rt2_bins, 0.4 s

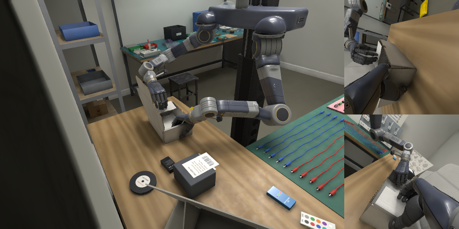R 475 -70 93, 2 32 -95, 7 94 32, 51, tips 16 -8 123, 21 58 125, 3 59 126, -13 58 122, -27 61 109. L 493 118 22, 51 -7 -86, 21 98 4, 2, tips 18 -42 123, 23 -60 125, 4 -58 125, -13 -56 121, -27 -56 108. Base. Camera 879 787 637, -39 -75 -54, -86 51 -7

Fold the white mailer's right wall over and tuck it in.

0 126 126 106 82 119 142 122 128 128 128 128 128 128 131 127 126 128 128 128 128 128 128 128 128 128 128 128 128 255 128 128 128 128 128 128 128 128 128 128 128 128 128 128 128 128 128 128
